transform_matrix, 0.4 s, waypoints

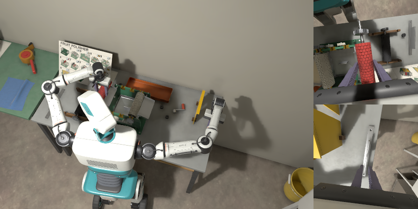R 353 -602 94, -25 4 -97, -20 -98 1, 19. L 454 148 225, 0 6 -100, 14 99 6, 57. Base. Camera -559 -346 1832, 52 6 -85, 15 -99 2
right matrix: 0.946 -0.203 -0.254 0.353 -0.198 -0.979 0.045 -0.602 -0.258 0.008 -0.966 0.094; gripper: 0.019
left matrix: -0.990 0.143 0.003 0.454 0.143 0.988 0.057 0.148 0.005 0.057 -0.998 0.225; gripper: 0.057
base: 0.000 0.000 0.000

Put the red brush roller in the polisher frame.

right matrix: 0.946 -0.203 -0.254 0.353 -0.198 -0.979 0.046 -0.602 -0.258 0.007 -0.966 0.094
left matrix: -0.989 0.147 0.007 0.454 0.147 0.989 0.008 0.014 -0.006 0.009 -1.000 0.197; gripper: 0.047
